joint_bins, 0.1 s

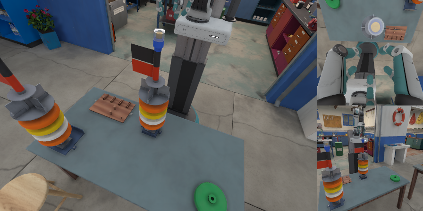R joints 8 -7 115 0 72 134, 451 -57 737, 0 0 -100, -79 -61 0, 77, tips 0 -47 146, 45 -15 147, 27 38 146, -27 37 146, -44 -14 146. Torso joints 894. Base. Camera 1098 126 913, -65 -19 -74, -37 93 8

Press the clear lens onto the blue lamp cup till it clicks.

128 127 129 128 128 128 129 128 128 128 128 128 128 128 128 128 128 128 128 128 128 128 128 128 128 128
